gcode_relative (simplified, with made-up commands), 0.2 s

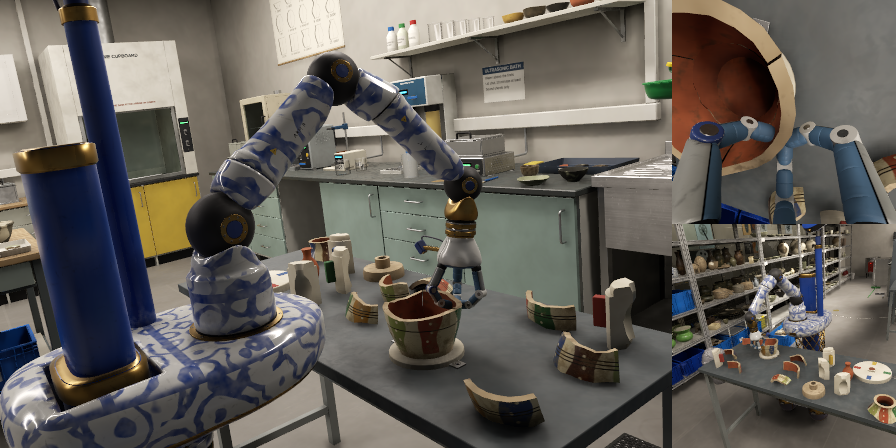R 492 -87 76, -15 3 -99, 96 -25 -16, 6, tips 0 -19 131, 6 4 130, -6 4 131. Base. Camera -279 -873 499, 53 82 -20, 82 -56 -13

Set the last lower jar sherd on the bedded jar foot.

G91 G1 X0.0 Y0.0 Z0.0 A0.0 B0.0 C0.0 S8.3
M100 (thumb) 0.0 -4.6 2.5
M100 (index) 4.6 2.6 2.7
M100 (middle) -5.5 2.6 2.7
